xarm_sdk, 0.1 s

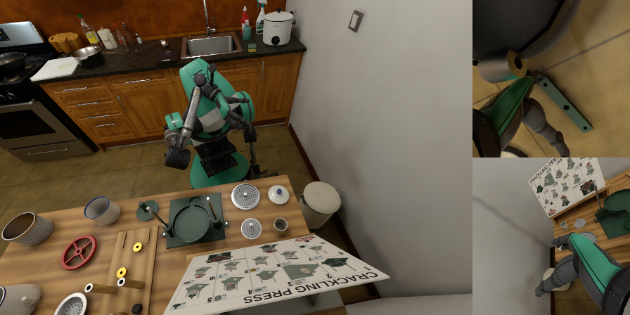R 451 73 1102, 37 86 -37, 84 -47 -27, 96, tips 15 -12 123, 21 106 124, 4 106 125, -13 107 122, -28 104 102. L 207 371 70, 13 77 -62, -1 62 78, 96, tips 15 36 106, 21 -130 107, 4 -131 108, -12 -130 104, -31 -125 83. Base. Camera 992 -217 1566, -58 24 -78, 45 89 -5
right.set_servo_cartesian([450.9, 72.8, 1102.2, -143.2, -62.8, 26.8])
right.set_gripper_position(850)
right.move_thumb(14.9, -12.0, 123.1)
right.move_index(21.1, 105.7, 124.2)
right.move_middle(3.9, 106.3, 125.3)
right.move_ring(-12.5, 106.7, 121.6)
right.move_little(-28.2, 104.4, 102.2)
left.set_servo_cartesian([207.2, 371.4, 70.5, 128.4, 5.2, 174.4])
left.set_gripper_position(850)
left.move_thumb(15.3, 36.2, 106.0)
left.move_index(21.1, -130.1, 106.8)
left.move_middle(4.0, -131.0, 107.9)
left.move_ring(-12.3, -130.4, 104.2)
left.move_little(-30.8, -125.0, 83.4)
base.move(0.0, 0.0, 0.0)

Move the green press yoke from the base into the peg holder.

right.set_servo_cartesian([450.7, 72.9, 1102.2, -143.2, -62.8, 26.8])
left.set_servo_cartesian([207.4, 371.8, 70.6, 128.2, 5.2, 174.3])
left.move_thumb(15.3, 36.1, 106.0)
left.move_index(21.6, -128.0, 108.2)
left.move_middle(4.1, -130.5, 108.1)
left.move_ring(-12.2, -130.4, 104.1)
left.move_little(-30.7, -125.1, 83.4)
base.move(-4.9, 7.2, 0.0)
